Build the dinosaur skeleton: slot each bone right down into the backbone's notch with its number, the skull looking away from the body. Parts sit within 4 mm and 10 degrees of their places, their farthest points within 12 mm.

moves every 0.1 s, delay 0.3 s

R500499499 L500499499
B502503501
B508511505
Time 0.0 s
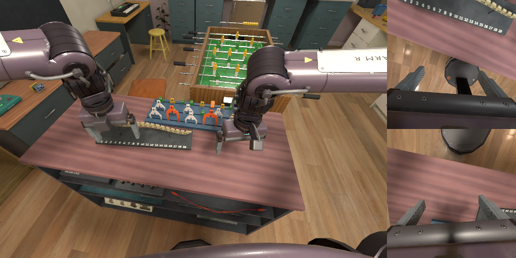C550 R539617323500600500401500489110e605529295 L444608330500600500599500510110e398520275 E493550

B515523510
B522533514
L492503501 B528541518
B532547521
B534551522
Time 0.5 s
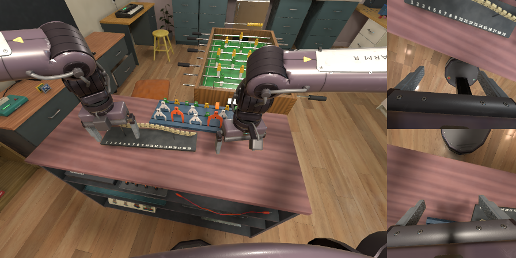C550 R538617324499600500401499490110e604529295 L443608331499600500599501510110e397520276 E493550

B534551521
B532547520
B528542518
B523535515
B517526511
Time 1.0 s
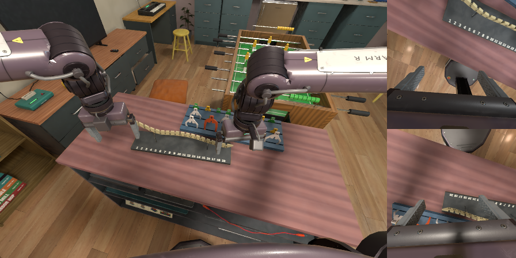C550 R540617323500600499401500490110e609529292 L444609330500600500599500510110e402520273 E494550

B510515507
hold
hold
hold
hold
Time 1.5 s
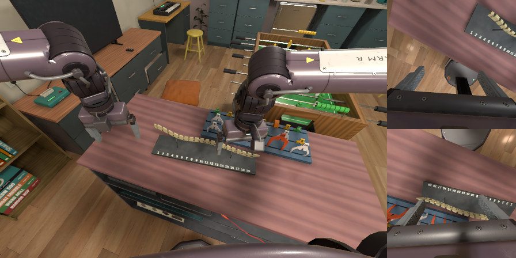C550 R541617322501600500401501490110e608529293 L445609330501600500599499510110e401520274 E494550

hold
hold
R498500499
hold
hold
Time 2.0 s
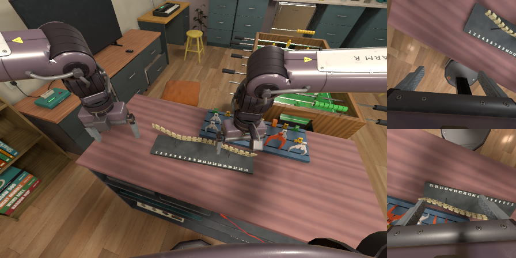C550 R539617323500600500401500489110e605529295 L444608331500600500599500510110e398520275 E493550

hold
R503500500499493500460e497495500 L495499498
R506500503497486500460e496490498 L488500498
R512499505495478499460e496491499 L477500497
R518499507495471498460e496494500 L467500495
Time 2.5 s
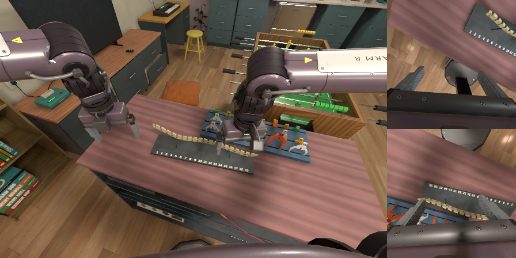C550 R539617323500600499401500488110e605529295 L444608330500600500599500510110e398520275 E493550

R523499509495469497460e495496502 L459500494
R526499510495468496460e494499504 L455499493
R527499511495468495462 L453499493
R527500511496468495500 L453500493
R526499511497468494500 L458499494
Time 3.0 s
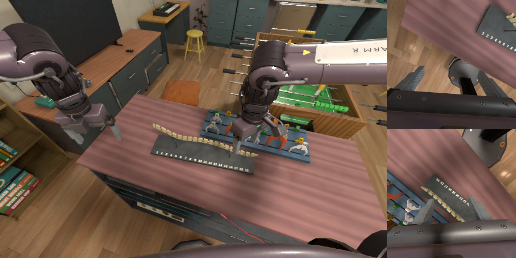C550 R549617327506599491418500443070e604525294 L427608329500600500599500510110e391522267 E493550

R527499511497468494500 L465499495e494503490
R527499512498468494500 L475499496e497500494
R528500511499468493500 L486499497
R528500511500468493500e498493497 L495499498
R528500511500468493500e502493494 L500499498
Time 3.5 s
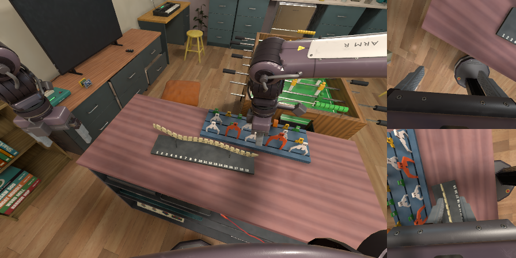C550 R564617334521597492466500406032e602523295 L405609326501600500599499510110e384526257 E493550

R527499512501468493500
R526499512502468494500
R526501512503468494500 L501499499
R527505511503469494500
R526510511504468494500e533527478
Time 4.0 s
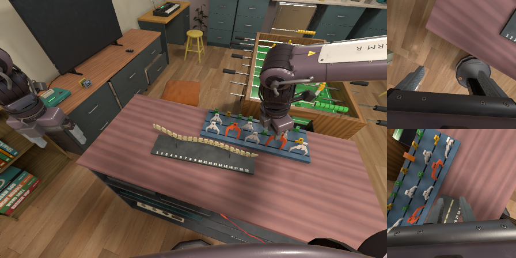C550 R579617341534594510527500404032e604520291 L402609326500600500599500510110e383527255 E493550

R525515512505468495500e541544472
R524519511505468496500e541553464 L501499499
R522518509506469496500e535553457
R516513506505475497500e524542459
R509507503504483498500e513527471
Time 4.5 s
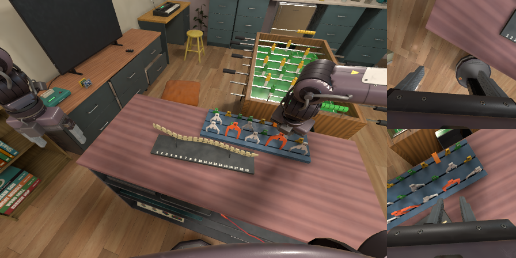C550 R592623348529589536577500436032e620531278 L402608326500600500599500510110e383526256 E493550

R503502501503491499500
hold
R499499500
hold
hold
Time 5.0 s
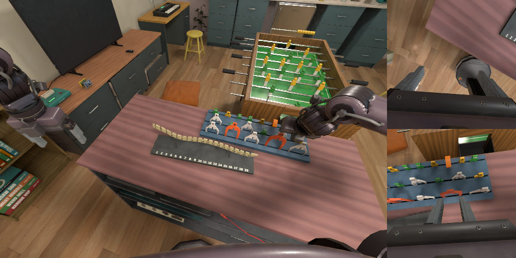C550 R598628351518585550594500465032e632551260 L402608326500600500599500510110e382526256 E493550

hold
L500498497
R499499497 L500498497
hold
hold
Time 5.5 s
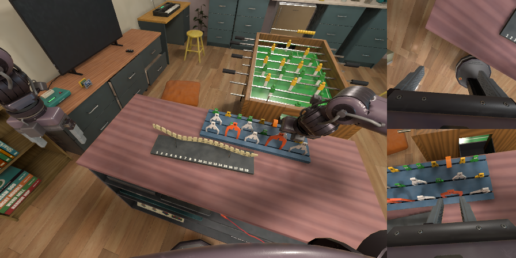C550 R598628351518585550594501465032e632551259 L402608326500600500599500510110e382526256 E493550

hold
R502505504499499500500
R503513509499498500500
R504520513500498499500e496500514
R504524514500498500500e496505514
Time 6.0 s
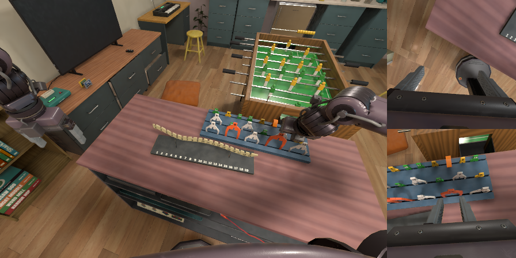C550 R598628351518585550594501466032e632552259 L402608326500600500599500510110e382526256 E493550

R504522513e495504514
R503516510501500500468e496503513
R502509505
R501505501
hold
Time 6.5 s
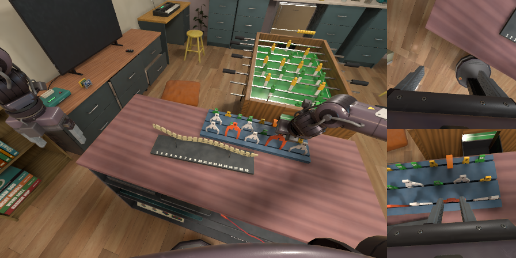C550 R601640359517585550595500468032e630552265 L402608326500600500599500510110e382526255 E493550

hold
hold
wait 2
R500493499
R500485499
R499473499500499500500
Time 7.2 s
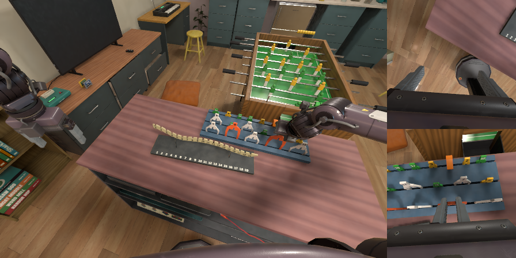C550 R601642360517585551595500468017e630553267 L402608326500600500599500510110e382526255 E493550

R497463498500497500500
R492457497500492500500
R486455497500486500500
R479456496500483500500
R473459496499482500500
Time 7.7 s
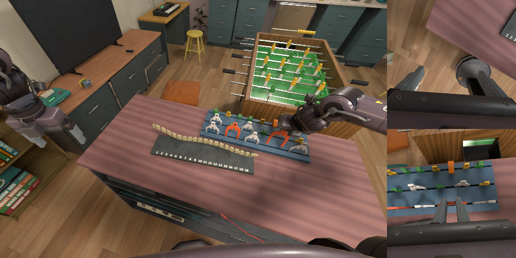C550 R600631360516585551596500470017e631552264 L402608326500600500599500510110e382526255 E493550

R470468496500481500500
R470479495500481500500
R471489494500482500500
R471496494500481500500
R471499494500481500500
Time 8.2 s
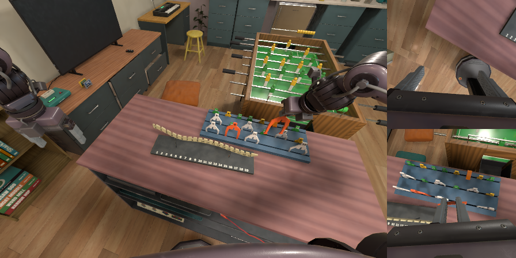C550 R588609358499585553600500502017e632551261 L402608326500600500599500510110e382526256 E493550

R470499494500481501500
R470500494500481501500
R470500495501482500500e495492511
R471499494500482500500
R471498494500481500500
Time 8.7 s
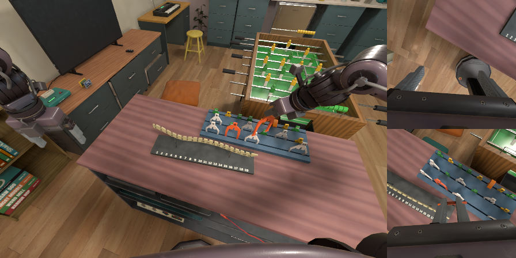C550 R572606356480585549593500537017e631550263 L402608326500600500599500510110e382526256 E493550

R471499494500481500500
R471499494500481501500
R471499494500482501500
R471499494500482500500
R471500494500481500500
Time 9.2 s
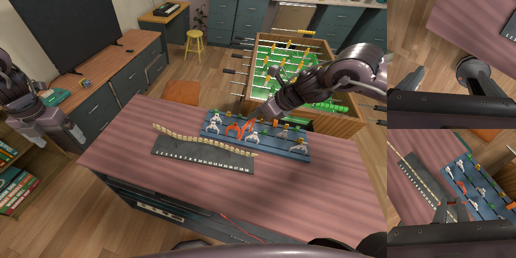C550 R556606353465585539574500568017e628546269 L402608326500600500599500510110e382526255 E493550

R471499494501481501500
R473499494501481501500e486489519
R477499494500482500500e486489519
R484499496500486500500
R490500497500490500500
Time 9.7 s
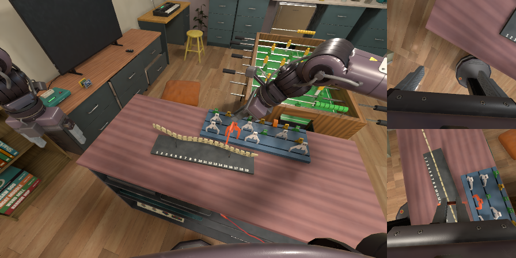C550 R539606351452585524545500589017e623543278 L402608326500600500599500510110e382526255 E493550

R496499498500495500500
hold
hold
hold
hold
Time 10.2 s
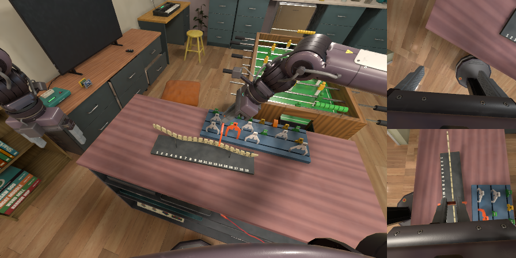C550 R531607349448585512523500597017e619540285 L402608326500600500599500510110e383526255 E493550

R501500499
hold
R501499499
R501499499
hold
R501500499
R501506498
R501514498
R501525498
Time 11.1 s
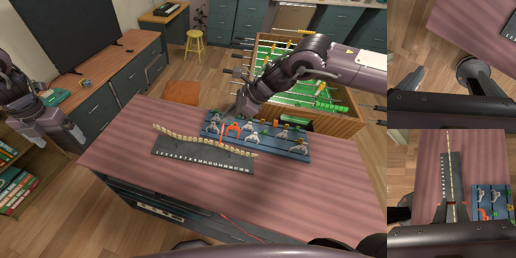C550 R531607349448585512523500597017e619540285 L402608326500600500599500510110e382526255 E493550

R501534499
R501539499
R500538499
R500532498
R501524499
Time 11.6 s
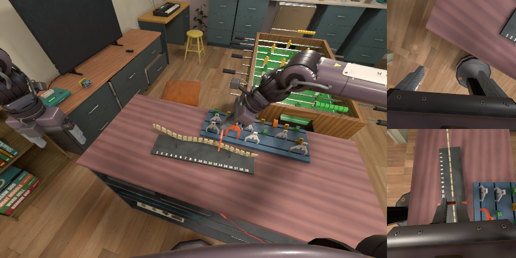C550 R532617349448585512523501597017e618543286 L402608326500600500599500510110e382526255 E493550

R501517499
R500512498
R500508498e497501504
R501507498e497499504
R500506499
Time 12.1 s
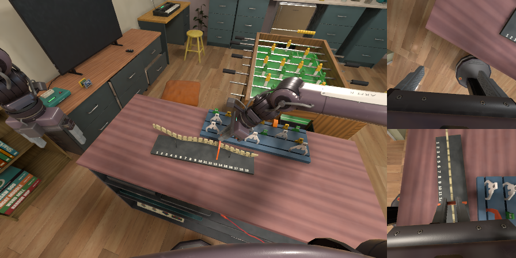C550 R532634349448585512523501597017e617549289 L402608326500600500599500510110e382526255 E493550

R499506499
R499505499
R501506498
R502506498
R502506498
